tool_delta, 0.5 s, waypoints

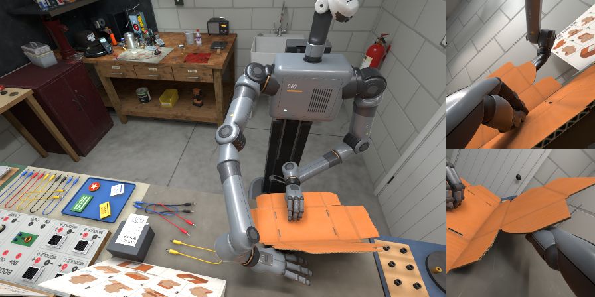R 141 785 226, 24 97 -4, 95 -24 -19, 28, tips 57 104 74, 33 142 96, 6 153 101, -22 144 97. L 241 820 424, -10 59 -80, 6 81 59, 0, tips 17 -50 121, 24 -56 126, 6 -52 125, -13 -50 121. Base. Camera 831, -3 70 71, 100 4 0

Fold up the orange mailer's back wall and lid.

R499500500500500500501t501500500i500500500m500500500r500500500 L468488456501489494504t500515503i500498499m500494500r499491500
